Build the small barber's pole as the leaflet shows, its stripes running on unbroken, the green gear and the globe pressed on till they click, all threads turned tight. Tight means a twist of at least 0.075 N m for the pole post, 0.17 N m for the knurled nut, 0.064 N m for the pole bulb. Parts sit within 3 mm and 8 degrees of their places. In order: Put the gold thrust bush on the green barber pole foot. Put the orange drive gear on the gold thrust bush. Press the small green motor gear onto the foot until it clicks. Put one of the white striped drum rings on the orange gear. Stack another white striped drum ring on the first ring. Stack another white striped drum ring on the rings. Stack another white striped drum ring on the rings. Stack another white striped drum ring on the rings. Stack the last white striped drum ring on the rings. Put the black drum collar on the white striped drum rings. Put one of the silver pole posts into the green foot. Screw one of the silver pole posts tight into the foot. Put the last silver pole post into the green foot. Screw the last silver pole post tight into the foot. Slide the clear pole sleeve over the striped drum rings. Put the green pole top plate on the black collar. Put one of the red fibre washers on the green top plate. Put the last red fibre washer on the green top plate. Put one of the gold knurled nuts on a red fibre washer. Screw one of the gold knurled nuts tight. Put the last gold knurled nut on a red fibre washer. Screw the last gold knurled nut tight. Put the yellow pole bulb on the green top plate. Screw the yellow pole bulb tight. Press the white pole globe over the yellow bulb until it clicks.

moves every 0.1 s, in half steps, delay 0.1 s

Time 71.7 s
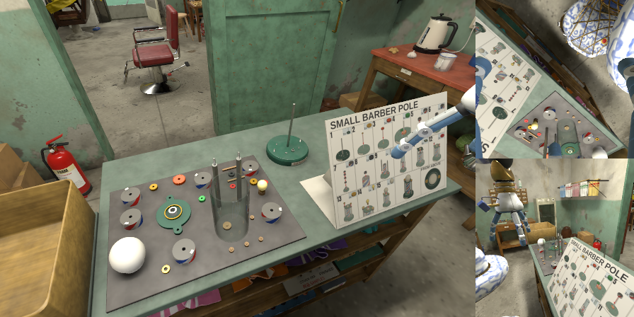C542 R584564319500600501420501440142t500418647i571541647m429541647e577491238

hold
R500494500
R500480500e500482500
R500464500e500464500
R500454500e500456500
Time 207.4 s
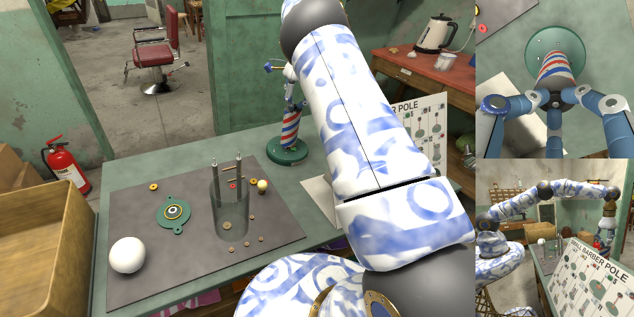C542 R542595424500600500561500579016t500485646i515508646m485508646e526524345

hold
hold
Rt500505497i493497497m508496496
R500498500t500502499i498499499m503499499
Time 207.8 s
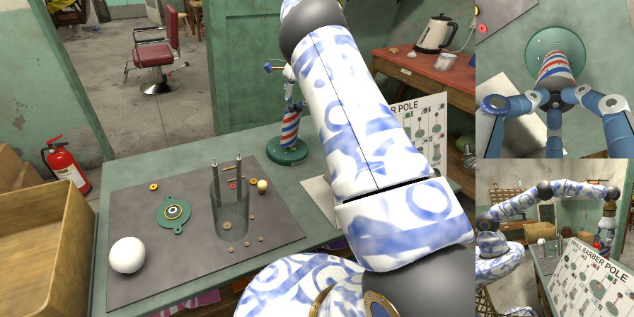C542 R542595424500600500561500579016t500485646i515508646m485508646e526524345

Rt500499500i501500500m499500500
Rt500499500i501501500m499501500
Rt500498500i502501500m498501500
R499496498t500498500i502501500m498501500
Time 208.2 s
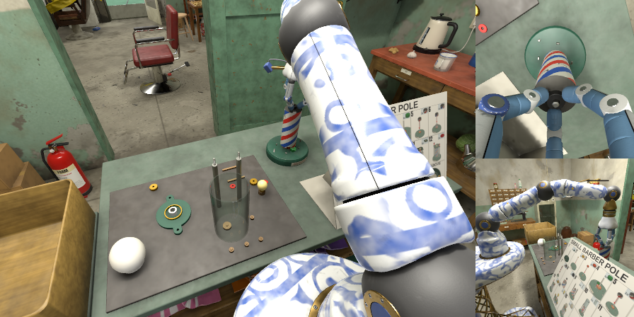C542 R542595424500600500561500579020t500483646i516509646m484509646e526524345

R499486498t500493500i505503500m495503500
R500472500500498500500t500489500i509505500m492505500
R500454500500486500500i507504500
R494442492500470500500t500494500
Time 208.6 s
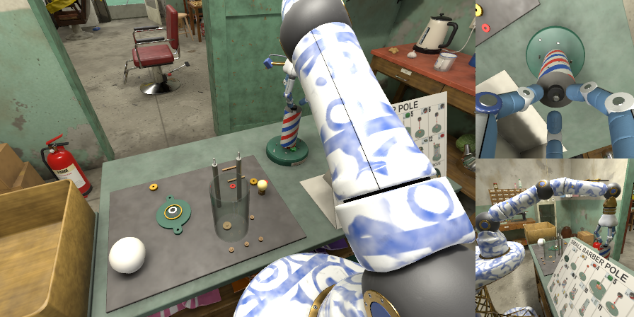C542 R542589424500600500558500582037t500473646i523513646m477513646e527522344

R471456463500450500500t500497501i502502501
R449480434498430501500
R432494416497420499500m499501500
R430504411499420498500
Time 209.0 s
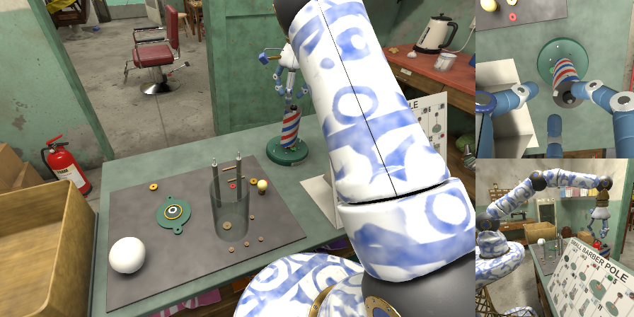C542 R533583412500600500514500599042t500471647i525515647m475514646e520508333

R429510409500420500500
R428510407498420501500e477442426
R427510410497420499500
R427508410497420499500
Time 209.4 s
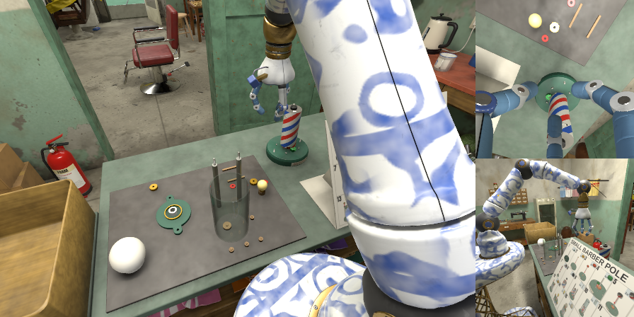C542 R517586392500600501455499589043t500470647i525515647m474515646e515494316

R430508411497420499500
R431510412497420499500
R432510416498424501500
R439512424498432501500
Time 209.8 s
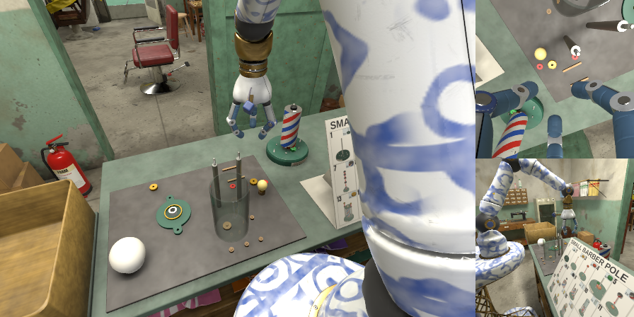C542 R502588373500600501412500548043t500470647i525515647m474515646e517485303

R464516454497460499500
R486520482497484499500
R497514499498498501500
hold
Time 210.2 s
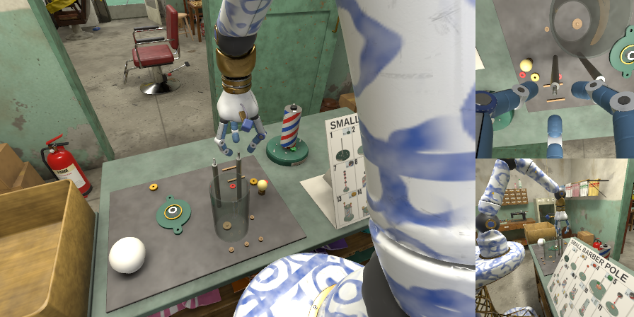C542 R498591367501600500405500531043t500470647i525515647m474515646e517485301

hold
R499512503t500503500i497498500m502499500
R498528505t500506500i496497500m504498500
R500540504t500505500i496497500
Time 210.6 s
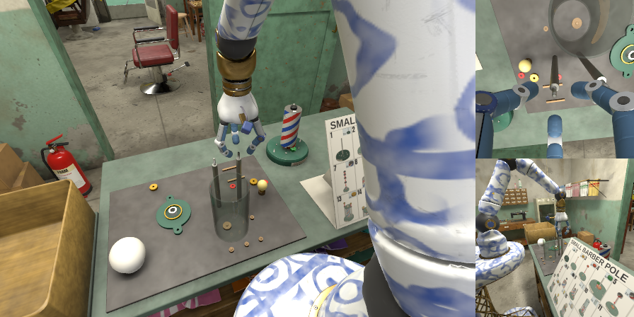C542 R497594367500600500405500531039t500473647i523514647m476514646e516486302

R501544502t500502500m501499500
R502538499t500505498i494496497m505497498
R500526500t500501500i499500500m502499500
R500512500
